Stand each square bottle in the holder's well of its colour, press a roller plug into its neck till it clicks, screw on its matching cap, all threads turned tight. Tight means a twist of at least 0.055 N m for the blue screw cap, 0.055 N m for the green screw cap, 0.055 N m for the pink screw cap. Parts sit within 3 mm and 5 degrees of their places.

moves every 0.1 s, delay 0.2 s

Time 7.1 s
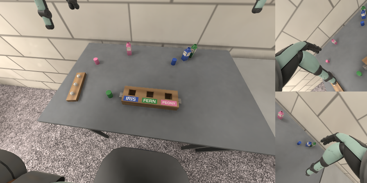C558 R557521319500600500513500599080t513490603i520589604m505590605e611500253 L459523316500600500487500401081t513510603i520411604m505411605e389506272 E508545

L513527536500498500500t500487500i500512500m500512500
L514529539500497500500t500489500i500511500m500512500
L515530539501497500500t500489500i500504500m500511500
L515530538501497500500t500494500i500504500m500505500
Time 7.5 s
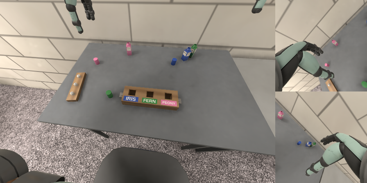C558 R557521319500600500513500599080t513490603i520589604m505590605e611500252 L465536332500600499491499400056t513496604i520429606m505425605e395510283 E508545

L514530538501497500500t500499500i500501500m500501500
L514530539502497500500t500495500i500504500m500501500
L514530540502497500500t500499500i500501500m500502500
L514530540501497499500t500496500i500502500
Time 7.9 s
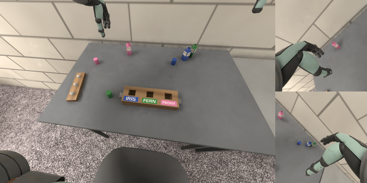C558 R557521319500600500513500599080t513490603i520589604m505590605e611500252 L471548348499600499495499400047t513491605i520432606m505431605e401515291 E508545

L514530539501497499500t499500500i500499500
L514529539501497500500t499500500
L514529539501497500500t500501500
L515530539502497500500
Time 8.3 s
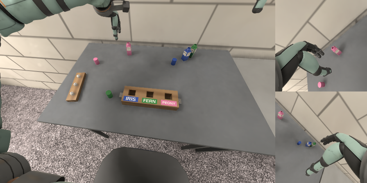C558 R557521319500600500513500599080t513490603i520589604m505590605e611500252 L477562366500600499499499400042t513488605i520433606m505433605e412524301 E508545

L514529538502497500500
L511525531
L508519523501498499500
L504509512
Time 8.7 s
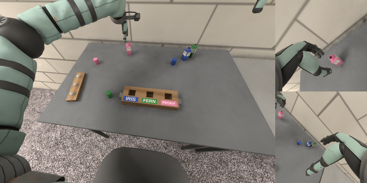C558 R557521319500600500513500599080t513490603i520589604m505590605e611500252 L483576383499600499504499400043t513489605i520433606m505433605e427534308 E508545

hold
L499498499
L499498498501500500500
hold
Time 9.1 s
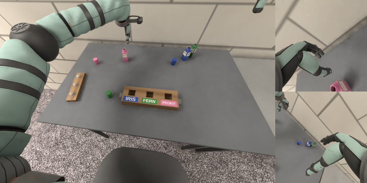C558 R557520319500600500513500599080t513490603i520589604m505590605e611500252 L485580387500600500505500400043t513489605i520433606m505433605e433538310 E508545

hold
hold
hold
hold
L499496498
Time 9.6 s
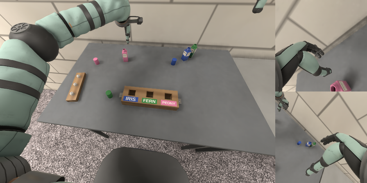C558 R557521319500600500513500599080t513490603i520589604m505590605e611500252 L485580387500600500505500400043t513489605i520433606m505433605e433538310 E508545

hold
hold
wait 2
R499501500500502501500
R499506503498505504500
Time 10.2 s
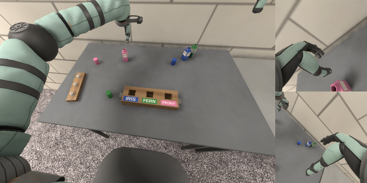C558 R557521319500600500513500599080t513490603i520589604m505590605e611500252 L485579387500600500505500400043t513489605i520433606m505433605e433537310 E508545

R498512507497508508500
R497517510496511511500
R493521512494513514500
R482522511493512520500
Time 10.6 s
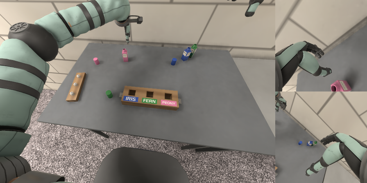C558 R557524320493600497520504598080t513490603i520589604m505590605e611501254 L485579387500600500505500400043t513489605i520433606m505433605e433537310 E508545

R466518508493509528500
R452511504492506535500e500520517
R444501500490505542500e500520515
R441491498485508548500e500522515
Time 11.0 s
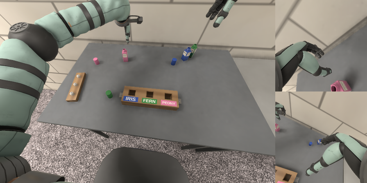C558 R545534325456589489532526591080t513490603i520589604m505590605e611510262 L485579387500600500505500400043t513489605i520433606m505433605e433537310 E508545

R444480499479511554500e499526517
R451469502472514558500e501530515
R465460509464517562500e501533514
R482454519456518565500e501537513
